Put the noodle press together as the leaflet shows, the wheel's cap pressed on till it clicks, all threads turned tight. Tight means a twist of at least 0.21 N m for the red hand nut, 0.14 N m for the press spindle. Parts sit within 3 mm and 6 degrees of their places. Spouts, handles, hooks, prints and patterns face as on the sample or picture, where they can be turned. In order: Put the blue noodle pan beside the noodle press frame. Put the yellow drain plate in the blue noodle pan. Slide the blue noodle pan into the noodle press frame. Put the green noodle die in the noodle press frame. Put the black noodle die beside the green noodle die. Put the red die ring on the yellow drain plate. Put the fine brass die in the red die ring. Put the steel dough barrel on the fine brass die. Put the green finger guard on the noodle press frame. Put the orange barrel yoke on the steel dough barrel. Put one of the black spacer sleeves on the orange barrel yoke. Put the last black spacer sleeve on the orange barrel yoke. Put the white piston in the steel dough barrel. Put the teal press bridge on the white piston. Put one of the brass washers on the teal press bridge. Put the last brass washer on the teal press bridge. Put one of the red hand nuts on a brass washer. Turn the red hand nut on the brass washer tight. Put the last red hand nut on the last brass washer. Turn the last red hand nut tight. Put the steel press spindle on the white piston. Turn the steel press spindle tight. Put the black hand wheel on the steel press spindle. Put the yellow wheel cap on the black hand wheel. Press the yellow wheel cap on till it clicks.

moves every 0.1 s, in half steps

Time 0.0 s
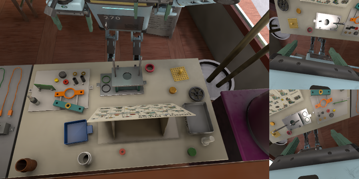C564 R444623378500600501400500504110e379592410 L518618393500600500400500503110e590592404

hold
R500502500 L500502500
Re497494499 Le503494501
R499502498e496486500 L500502500e505486501
Re495480503 Le508480502
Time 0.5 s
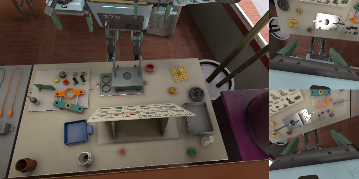C564 R444623378500600501400500504110e379591410 L518618393500600500400500503110e590591405

R500504500e495478503 Le508480502
Re495476503 Le508478502
R500500500e495476503 L500500500e506478503
Re498480504 Le505480504
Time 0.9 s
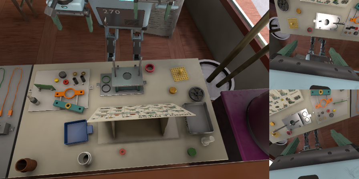C564 R444623378500600501400500504110e377586411 L518618393500600500400500503110e592586405

R500500500 L500500500
hold
hold
hold
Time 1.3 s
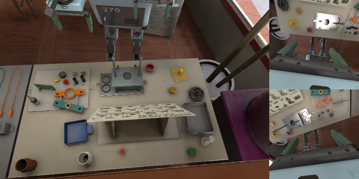C564 R444623378500600501400500504110e377585411 L518618393500600500400500503110e592585406

hold
hold
B500500501
B500497509
B499493523
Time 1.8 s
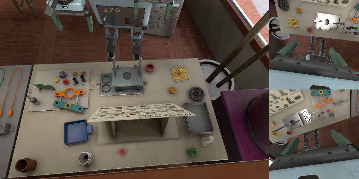C564 R445623378500600501400500503110e378585410 L519618393500600500400500502110e592585407

B498489539
B498485552
B498482561
B498481568
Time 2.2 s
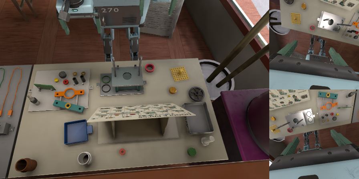C564 R454623374499600501401500488110e383585396 L525618400500600500401500487110e596585424

B498480570
B498481568
B498482563
B498484554
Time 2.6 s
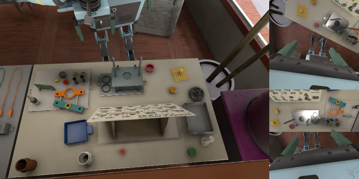C564 R468623370499600501405500468110e394585377 L531618411500600500406500467110e596585449

B498488542
B499492528
B499497513
hold
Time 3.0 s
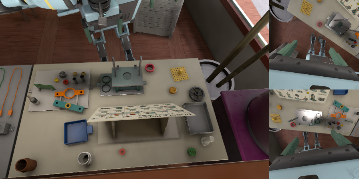C564 R474623370499600501409500459110e399585370 L533618416500600500409500458110e594585460

hold
hold
hold
R494506494500504500500 L507508496
